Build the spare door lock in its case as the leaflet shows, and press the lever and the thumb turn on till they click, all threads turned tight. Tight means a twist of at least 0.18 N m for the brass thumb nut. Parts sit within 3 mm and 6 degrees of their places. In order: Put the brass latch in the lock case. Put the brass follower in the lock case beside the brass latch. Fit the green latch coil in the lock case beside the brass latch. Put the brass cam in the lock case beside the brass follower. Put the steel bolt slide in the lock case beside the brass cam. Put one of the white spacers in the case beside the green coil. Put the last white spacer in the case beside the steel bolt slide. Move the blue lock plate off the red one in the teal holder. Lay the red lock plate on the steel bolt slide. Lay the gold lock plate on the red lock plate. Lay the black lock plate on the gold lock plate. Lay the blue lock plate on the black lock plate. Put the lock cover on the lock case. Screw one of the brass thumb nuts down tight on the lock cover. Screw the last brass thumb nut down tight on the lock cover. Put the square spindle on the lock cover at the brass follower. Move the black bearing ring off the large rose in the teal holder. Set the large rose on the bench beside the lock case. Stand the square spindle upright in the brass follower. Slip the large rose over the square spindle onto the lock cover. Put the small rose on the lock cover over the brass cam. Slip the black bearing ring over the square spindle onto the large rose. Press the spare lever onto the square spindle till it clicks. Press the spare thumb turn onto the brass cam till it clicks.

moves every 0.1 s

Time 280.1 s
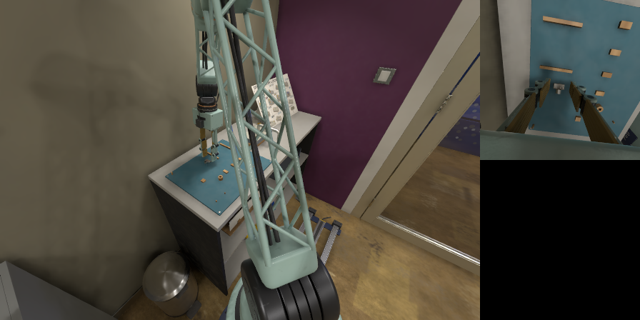C539 R459644437494599491580499440055e489473370 E447539

R506494510475500519500
R507496510474500520500
R507499511475500519500
R507500510477501518500
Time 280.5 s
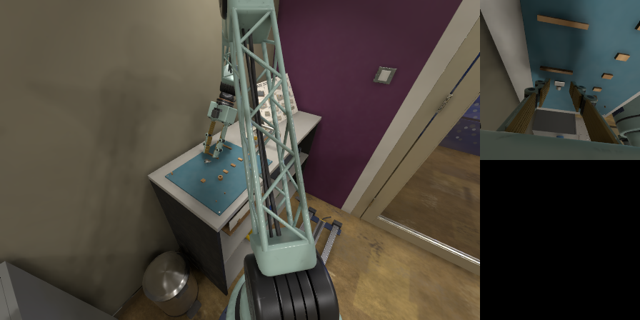C539 R463642441467582454580499440055e501489391 E447539

R506500509477501518500
R506502509478500517500
R506505509478500517500
R504505504482501514500
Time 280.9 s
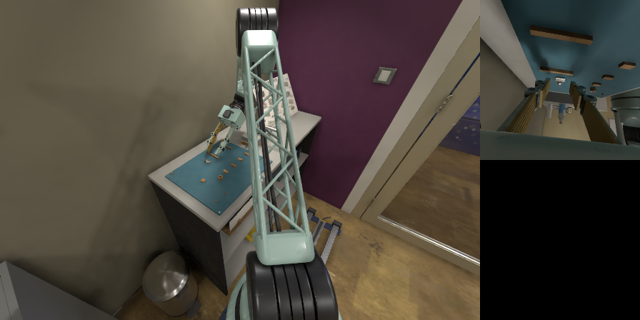C539 R465642445452559435580500440055e511513412 E447539

R499507498489501509500
R495505493495501505500
R496505495
R499502497
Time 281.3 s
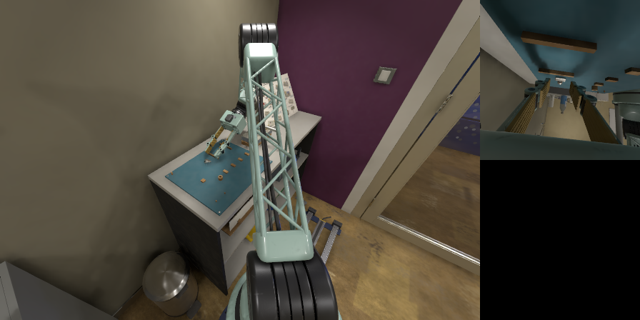C539 R464644443447548430580500440055e513522417 E447539

hold
R500500500
hold
hold
hold
